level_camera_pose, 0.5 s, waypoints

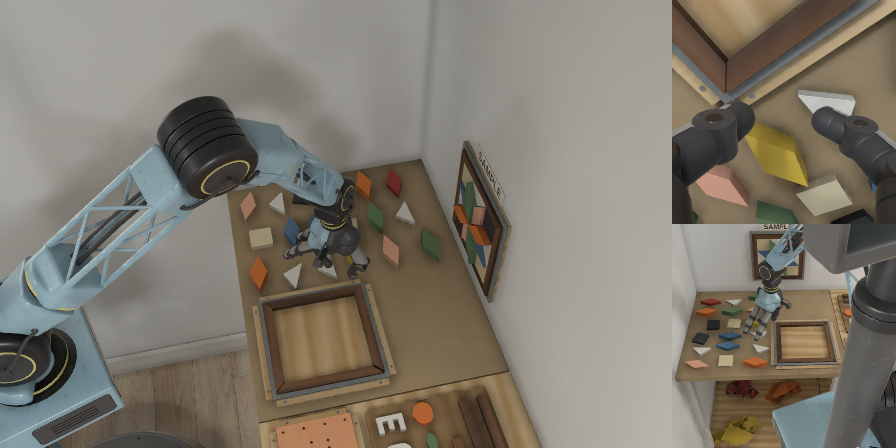R -39 1305 996, 4 100 6, -89 0 46, 41, tips 0 -33 176, 30 125 157, 0 31 178, -30 123 159. Base. Camera 1376, -3 76 65, 100 4 0
R490826499504600506411500546041t500500500i500500500m500500500r500500500 B500500500

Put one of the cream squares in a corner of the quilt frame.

R494828541499599514400500490041r500502498
